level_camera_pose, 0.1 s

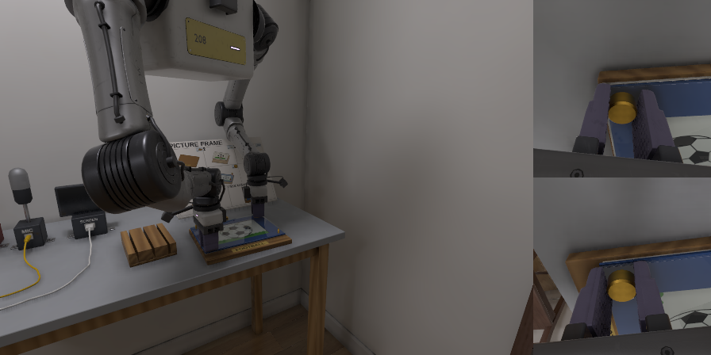R -159 360 694, 0 100 0, -50 0 87, 23. L -33 359 926, 1 100 1, 21 1 -98, 23. Base. Camera 398, 0 25 97, 100 0 0
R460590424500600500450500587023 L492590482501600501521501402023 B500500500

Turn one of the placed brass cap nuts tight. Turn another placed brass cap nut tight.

R460590424500600500503500600000 L492590481500600501466501406000
